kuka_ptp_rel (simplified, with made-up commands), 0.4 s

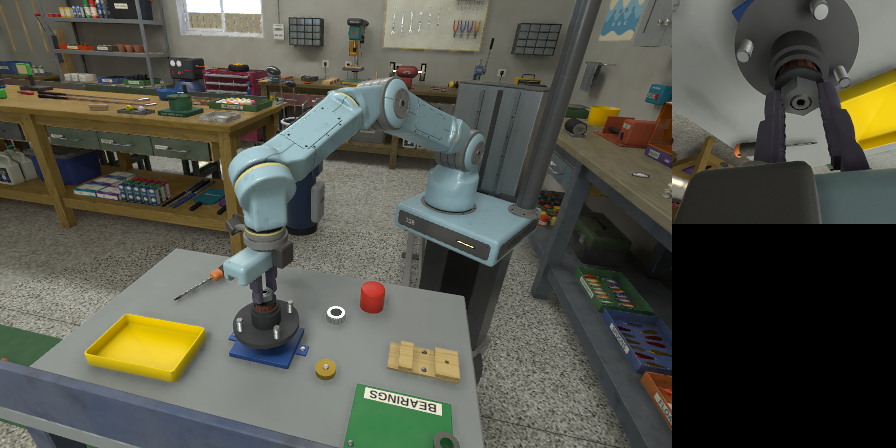R joints 1 63 13 48 -36 83 -121, 754 46 125, 1 1 -100, 96 28 1, 24. Torso joints 577. Camera 1024 470 505, -63 -63 -46, -72 70 3

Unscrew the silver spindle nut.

PTP_REL {A1 3.17, A2 1.90, A3 8.59, A4 -2.03, A5 -9.22, A6 2.57, A7 -34.71}
GRIP(0.0)
SET_torso({t1 2.3})
